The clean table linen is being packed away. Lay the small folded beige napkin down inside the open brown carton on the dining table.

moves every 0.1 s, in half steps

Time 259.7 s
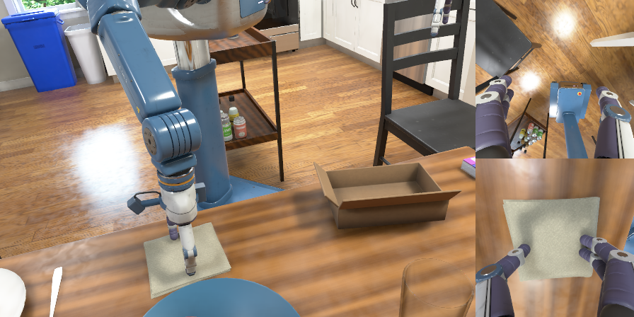C530 R459617370490599499468497595077t500452646i512547647m488547647e433508430 L638568527500600500448500415126t500575645i512426647m488426647e570474568

R490498511
Rt500499500
R490496511
R491494512
R489494513t500498500
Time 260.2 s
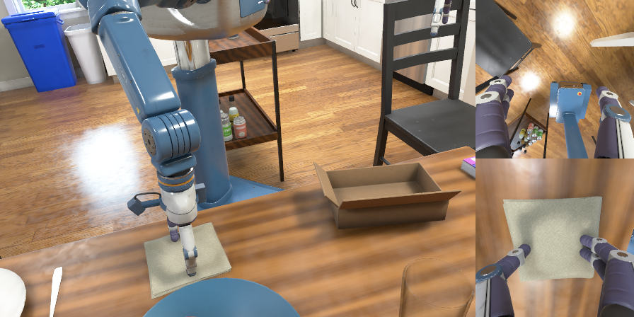C530 R459617370491600498467499595077t500453646i512547647m488548646e433508430 L637568527500600500448500415126t500575645i512426647m488426647e571474568

hold
hold
Rm500499501
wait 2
R488492511t500504500i500495500m500495500
hold
Rt500505500i500495500
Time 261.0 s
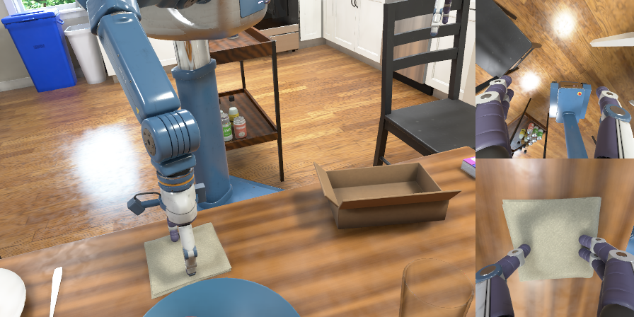C530 R459617370491600499467498595074t500453645i512544647m488545647e433508430 L637568527500600500448500415126t500575645i512426647m488426647e571474568

Ri500495500m500495500
R489494513t500505500i500495500m500495500
Rt500505500i500495500m500495500
Rt500505500i500495500m500495500
Rt500505500i500495500m500495500
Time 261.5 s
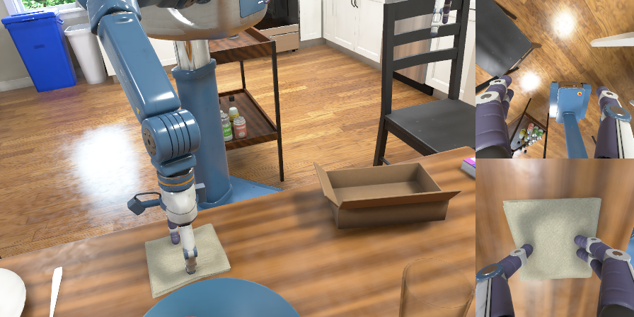C530 R459617370491600498467498595066t500457645i512538647m488542646e433508430 L637567527500600500448500415126t500575645i512426647m488426647e571474568

Rt500505500i500495500m500495500
Rt500505500i500495500m500500501
R489492513t500505500i500495500
Rt500505500i500495500
R488494511t500505500i500495500
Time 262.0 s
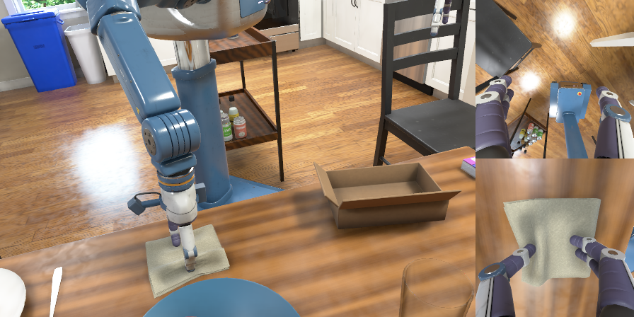C530 R459617370491600498467498595056t500462645i512531647m488541647e433508430 L637567527500600500448500415126t500575645i512426647m488426647e571474568

Rt500505500i500495500
Rt500505500i500495500
R489492513t500505500i500495500
Rt500505500i500495500
R489494513t500505500i500495500
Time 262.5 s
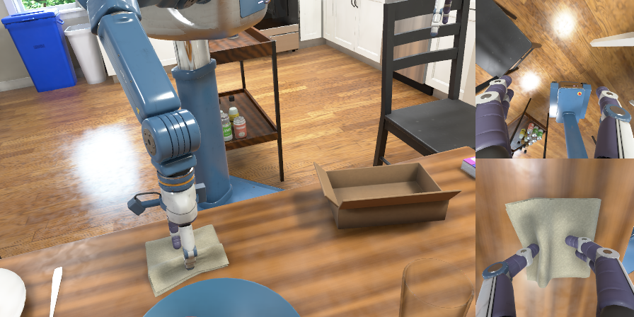C530 R459617370491600499467498595048t500467645i512523647m488541647e433508430 L637568527500600500448500415126t500575645i512426647m488426647e571474568

Rt500505500i500495500
Ri500495500
Rt500505500i500495500
Ri500495500
Rt500504500i500495500
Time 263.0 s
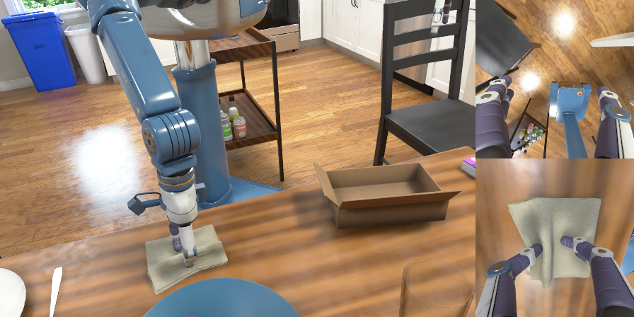C530 R459617370491600499467498595039t500473645i512516647m488541647e433508430 L637567527500600500448500415126t500575645i512426647m488426647e571474568

R489492513t500504500i500495500
Rt500504500i500495500
Rt500504500i500495500
R489494513t500504500i500494500
Rt500504500i500494500
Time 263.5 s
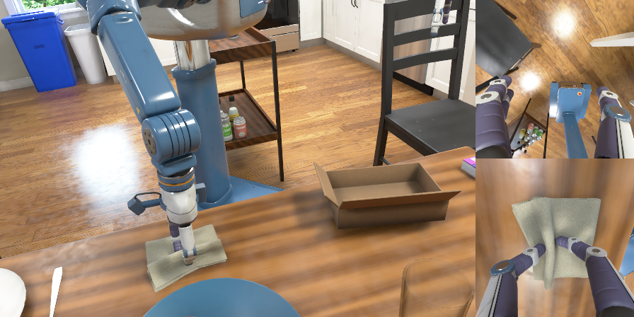C530 R459617370491600499467498595030t500478645i512509647m488541647e433508430 L637567527500600500448500415126t500575645i512426647m488426647e571474568

Rt500504501i500494500
R488492511t500504501i500494500
Rt500504501i500494500
R489494513t500505500
Rt500506500
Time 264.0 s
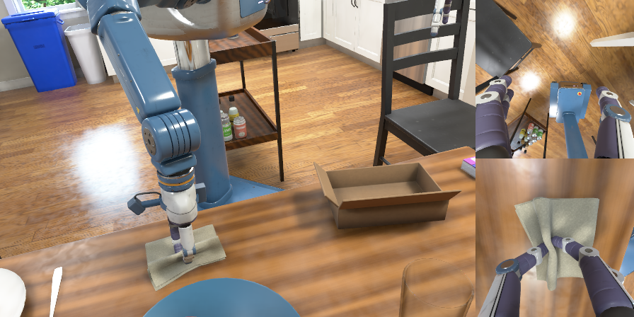C530 R459617370491600498467498595022t500482646i512503647m488541647e433508430 L637568527500600500448500415126t500575645i512426647m488426647e571474568

R487494513t500506500
Rt500504500
Rt500509496i500491496m500492499
Rt500517492i500485492m500484498
R489492513t500523487i500480488m500479496
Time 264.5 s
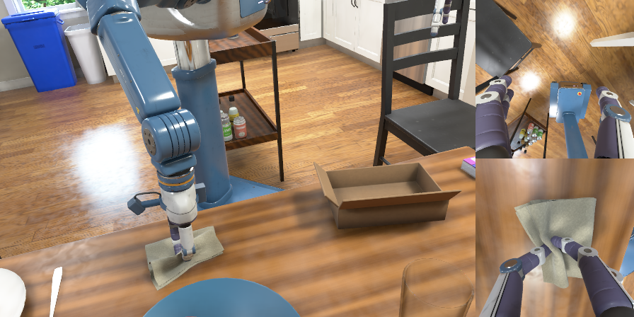C530 R459617370491600498467498595013t500489645i512502647m488536646e433508430 L637568527500600500448500415126t500575645i512426647m488426647e571474568

hold
Rt500521489m500489498
hold
R489490513t500520490m500497500
Rt500520490
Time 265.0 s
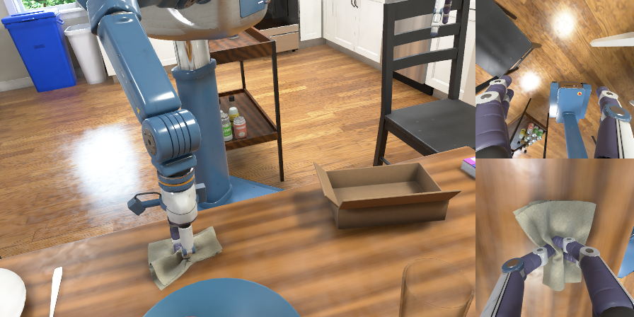C530 R459617370490600499467498595002t500493644i512504648m488520644e433508430 L637567527500600500448500415126t500575645i512426647m488426647e571474568

hold
R490484511500500502500t500520489m500497499
R493466512503500505500t500520489
R495442514504500509500
R498414517504502509500
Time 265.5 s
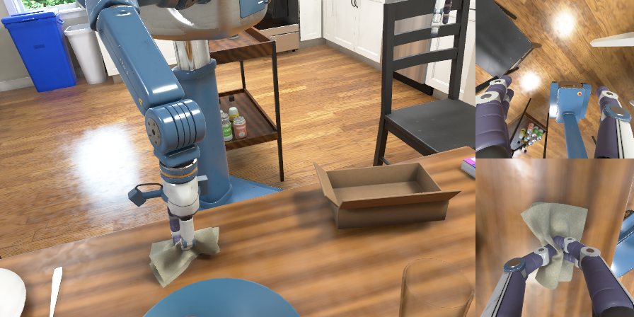C530 R459612370487599500467495594000t500494644i512505648m488518643e432506430 L637568527500600500448500415126t500575645i512426647m488426647e571474568

R500396518504506509500
R507382521504508509500
R516380525501510506500
R534386529500510498500
R547404534498510490500
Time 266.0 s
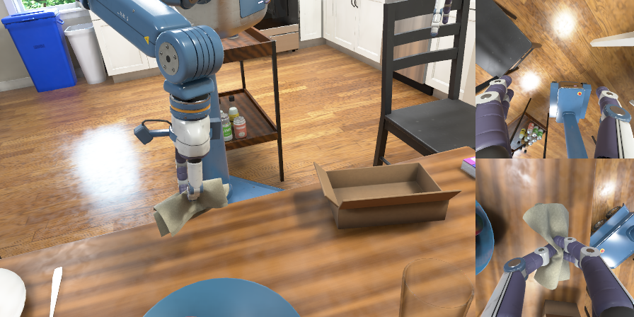C530 R469584373484599502474494596000t500495643i512506648m488518643e425502433 L637568527500600500448500415126t500575645i512426647m488426647e571474568

R565424538496510482500
R581446540494512477500
R592470540497512480500
R598486539499512486500
R605496537500512492500
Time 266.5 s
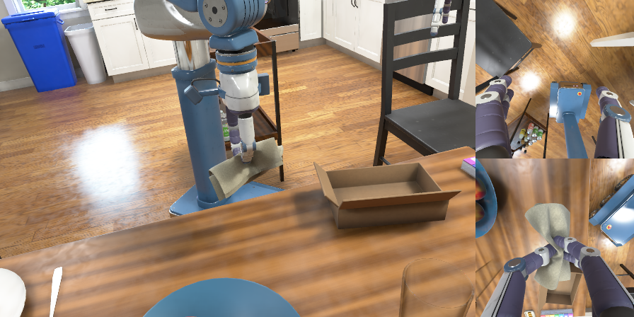C530 R494575380498600499483501599000t500495643i512506648m488518643e433488435 L637567527500600500448500415126t500575645i512426647m488426647e570474568

R609498536499512496500i500476488
R611500533500512498500
R611500533500512498500
R609500534501510496500t500518490
R613500533501510496500m500498500
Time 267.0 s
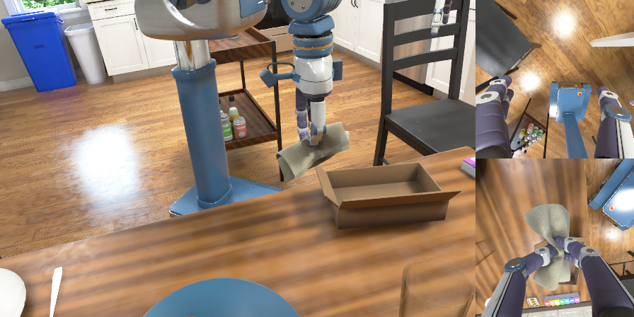C530 R524575388498600499493501600000t500496643i512506649m488518643e466476439 L637567527500600500448500415126t500575645i512426647m488426647e570474568

R613500533501510496500t500518490
R610504531499508496500
R604514531499508496500
R593524529t500518489m500497499
R571530524
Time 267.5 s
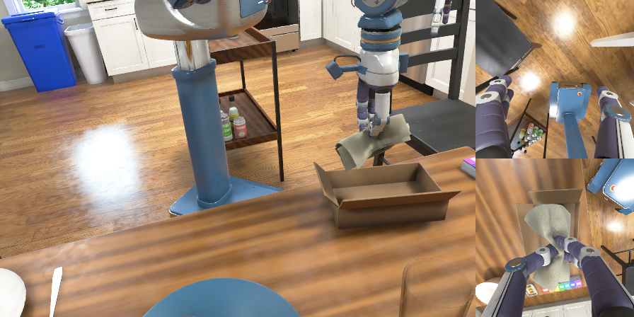C530 R549577394499600499500501600000t500496643i512507649m488518644e493481447 L638568527500600500448500415126t500575645i512426647m488426647e570474568

R547528518
R521518511500502498500m500498499
hold
hold
hold
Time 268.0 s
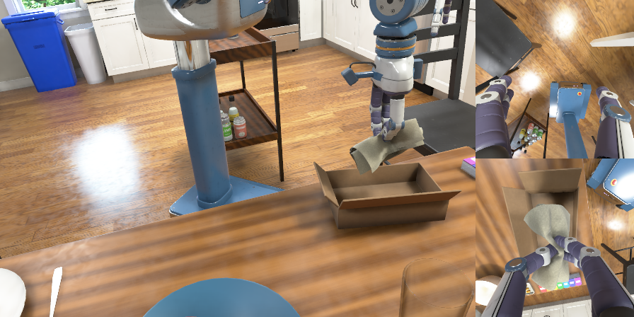C530 R556581396500600499500501600000t500496643i512507649m488517643e499485449 L637567527500600500448500415126t500575645i512426647m488426647e570474568

hold
R494498501
R494498499
R492498500
hold
hold
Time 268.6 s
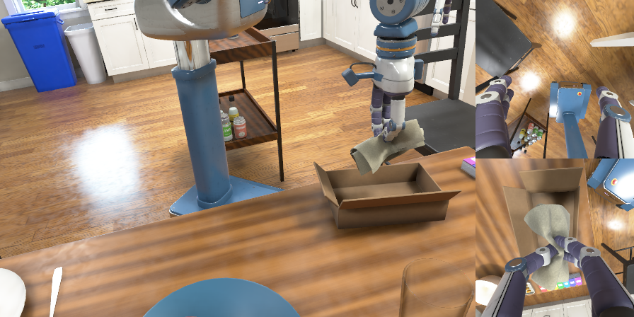C530 R556582396500600499500501600000t500496643i512507649m488517643e499486449 L637567527500600500448500415126t500575645i512426647m488426647e570474568

hold
R494514499
R494534499
R494552499
R492560502502500501500
R491568504
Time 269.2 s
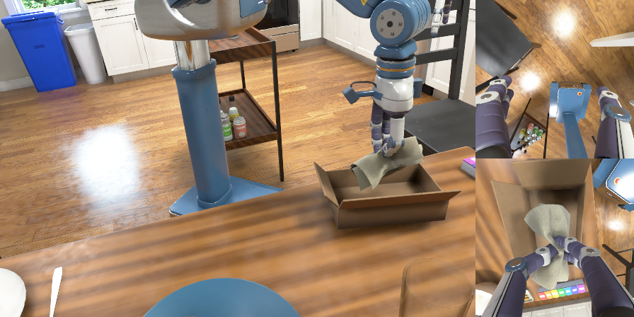C530 R557591395500600500500500600000t500496643i512507649m488517643e502493448 L637568527500600500448500415126t500575645i512426647m488426647e570474568

R489576507
R489572507
R488566509
R486556511500502500500
R486546511
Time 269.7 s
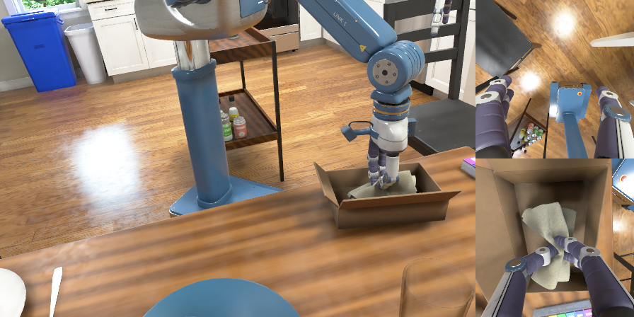C530 R556609395500600501500499600000t500496643i512507649m488517643e505506447 L637568527500600500448500415126t500575645i512426647m488426647e570474568

R486536511500500502500
R484528512
R484516512
R481508515
hold
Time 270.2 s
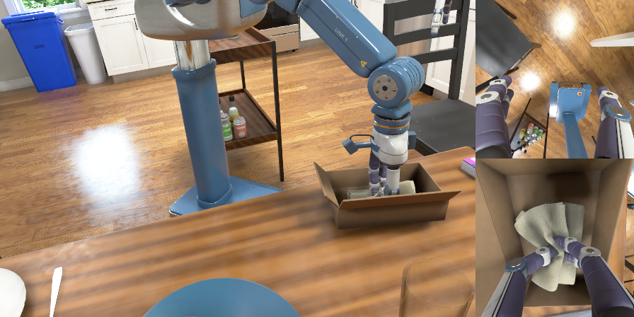C530 R557615395500600500500500600000t500496643i512507649m488517643e506511447 L637568527500600500448500415126t500575645i512426647m488426647e570474568

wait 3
Rt500517490i500476488
Rt500507495i500488492m500502501
R480506519t500488501i500508497m500507503
Rt500478502i500519498m500510503
Rt500473503i500519499
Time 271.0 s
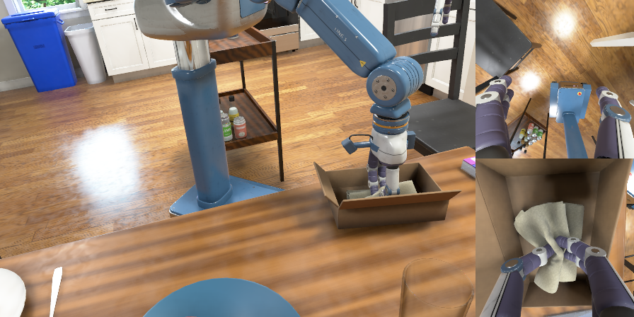C530 R557615395500600500500500600012t500488644i512512646m488523646e506511447 L637568527500600500448500415126t500575645i512426647m488426647e570474568

Ri500518500
Rt500492501i500509500
Rt500499500i500504500
hold
hold
hold
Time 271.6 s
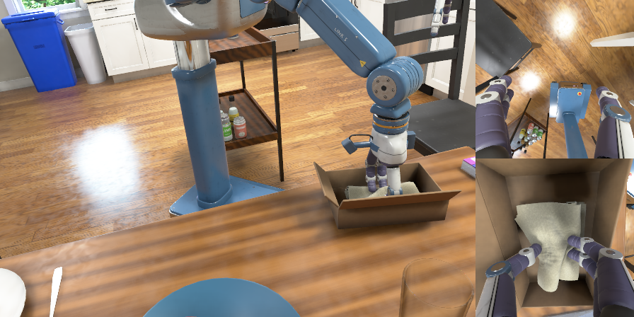C530 R557615395500600500500500600040t500471646i512528646m488527646e506511447 L637568527500600500448500415126t500575645i512426647m488426647e570474568

R481498515t500499500i500501500m500502500
R482468512t500487500i500513500m500514500
R484432510t500475500i500525500m500525500
R484406512500502502500t500466500i500534500m500533500
R484396512t500466500i500536500m500536500
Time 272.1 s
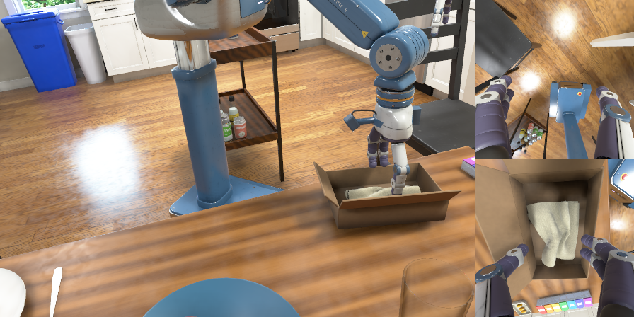C530 R558599394501600499500501600094t500443646i512555648m488555647e504501447 L638568527500600500448500415126t500575645i512426647m488426647e570474568

R483392514t500476499
R480398519t500488499
R476404528t500496499
R473416535t500498500
R475432535500502500500
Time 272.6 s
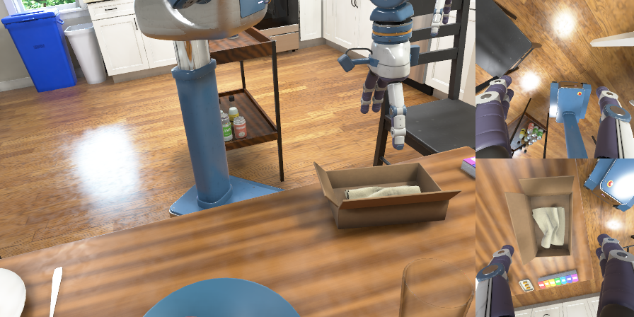C530 R555574399500600500500500600126t500425646i512574647m488574647e497481450 L637568527500600500448500415126t500575645i512426647m488426647e571474568

R479450525
R487470513
R491490504500500502500
R494498501
hold
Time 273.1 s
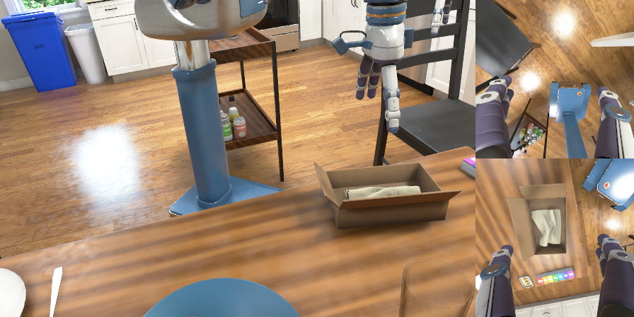C530 R553570401500600500501500600126t500424646i512574647m488574647e493474452 L638568527500600500448500415126t500575645i512426647m488426647e570474568

hold
hold
R493498504
R493498504
hold
